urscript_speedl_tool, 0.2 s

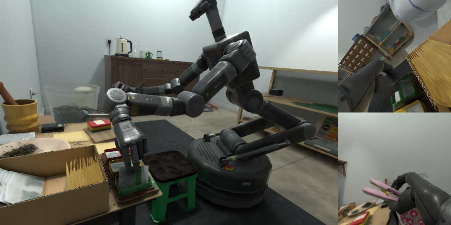R -328 219 1183, -18 19 -96, -79 -61 3, 35, tips 12 21 124, 24 71 125, 7 70 125, -10 41 61, -22 40 56. L -87 305 449, 22 96 -18, -48 27 84, 11, tips 15 -34 124, 24 -60 125, 7 -60 125, -10 -39 64, -21 -41 57. Base. Camera 379, 2 28 96, 100 -8 0

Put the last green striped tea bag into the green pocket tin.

speedl(in_tool([0.000, 0.000, 0.000, 0.00, 0.00, 0.00]), a=5) # right
rq_move(202) # right
set_thumb([0.000, 0.000, 0.000]) # right
set_index([0.000, 0.000, 0.000]) # right
set_middle([0.000, 0.000, 0.000]) # right
set_ring([0.000, 0.000, 0.000]) # right
set_little([0.000, 0.000, 0.000]) # right
speedl(in_tool([0.002, 0.037, -0.003, -0.09, 0.00, 0.00]), a=5) # left
rq_move(212) # left
set_thumb([0.000, 0.000, 0.000]) # left
set_index([0.003, -0.007, 0.000]) # left
set_middle([0.000, -0.007, 0.000]) # left
set_ring([0.001, -0.005, 0.003]) # left
set_little([-0.001, 0.005, 0.003]) # left
set_base([0.000, 0.000, 0.00])
